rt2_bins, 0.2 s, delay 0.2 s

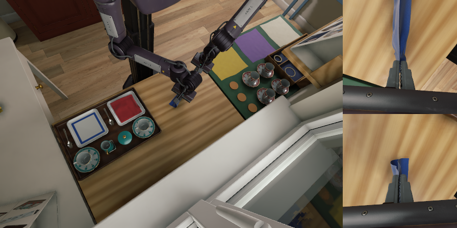R 408 -101 101, -14 -5 -99, -93 -34 15, 2. L 335 89 101, -14 -5 -99, -93 -34 15, 2. Base. Camera 630 -443 886, -21 30 -93, 62 78 12

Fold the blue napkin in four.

0 136 131 119 126 134 128 255 137 131 119 126 135 128 255 128 128 128
